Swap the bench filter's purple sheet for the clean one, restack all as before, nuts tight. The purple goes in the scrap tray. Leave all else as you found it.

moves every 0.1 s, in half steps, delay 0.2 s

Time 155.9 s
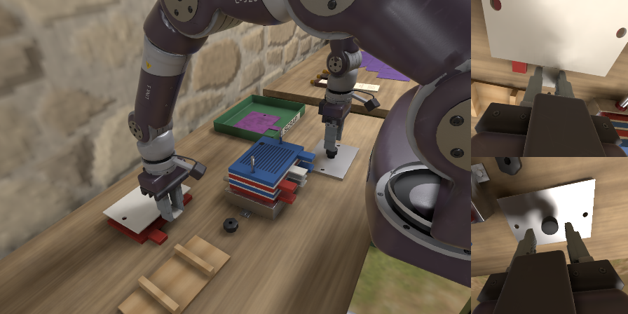C534 R564613428500600500555500584050e562486429 L458616369500600500554500584025e493507344

L510384501
L539406508
L574432517
L601464523
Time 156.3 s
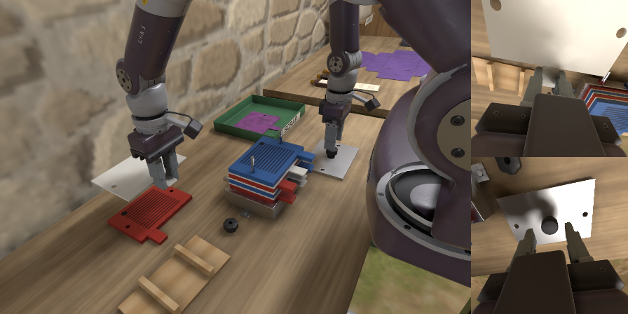C534 R564613428500600500555500584050e562486429 L459593370499600500554500584025e499490340

L613486526
L617498527
L617500527
L617498527
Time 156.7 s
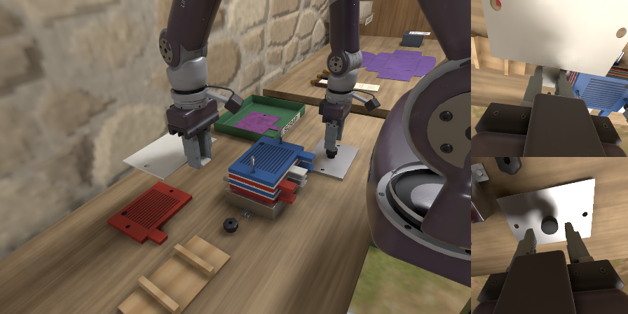C534 R564613428500600500555500584050e562486429 L480587375499600500554501584025e511479341

L619498527
L619498527
L617500525
L613500526
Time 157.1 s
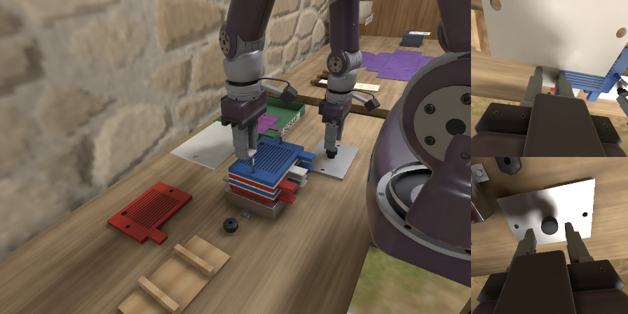C534 R564613428500600500555500584050e562486429 L505587380499600500554501584025e525474344

L607502524
L582510516
L551520509
L524516504
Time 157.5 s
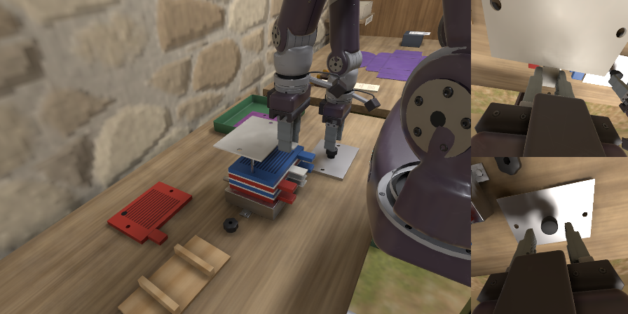C534 R564613428500600500555500584050e562486429 L527587386499600500554501584025e537473348

hold
hold
hold
hold
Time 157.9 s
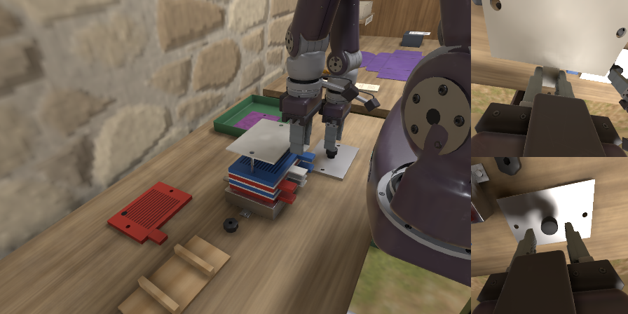C534 R564613428500600500555500584050e562486429 L532590387501600500554500584025e540475350

hold
L500502498
L500506496
L500510496
L502516498
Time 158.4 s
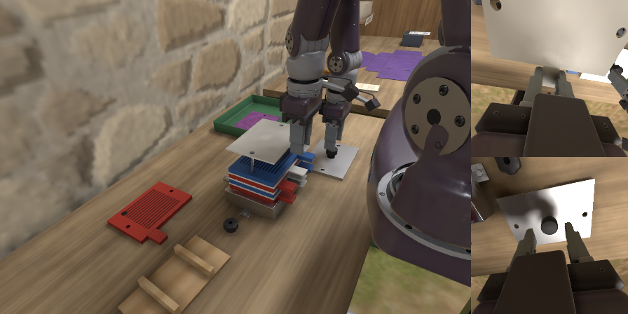C534 R564613428500600500555500584050e562486429 L532590387501600500554500584025e540475350

L502532498
L502546496
L500546496
L500534498502500502500
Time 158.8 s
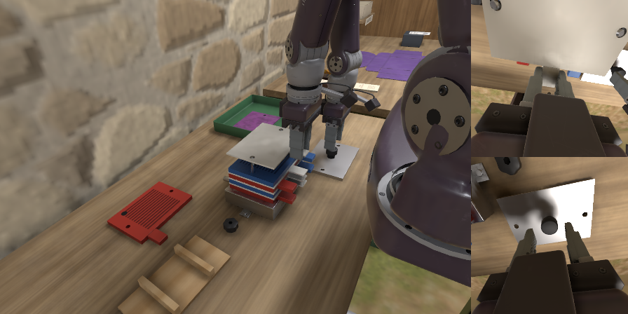C534 R564613428500600500555500584050e562486429 L532594387501600500554500584025e540478353

L502518496
hold
hold
hold
